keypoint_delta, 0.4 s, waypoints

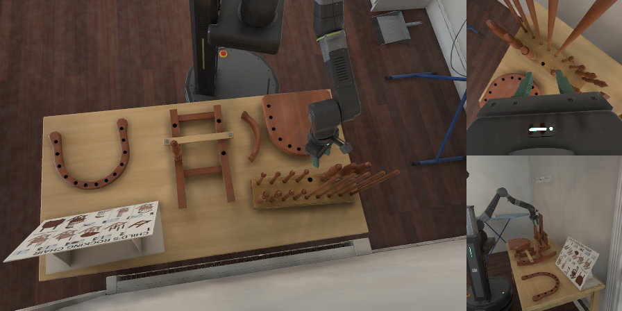R 364 1022 333, 27 93 -25, -68 0 -73, 48. Base. Camera 1303, 7 95 31, 100 -7 0

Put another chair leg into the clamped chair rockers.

R578522489503499504507499501 B500500500
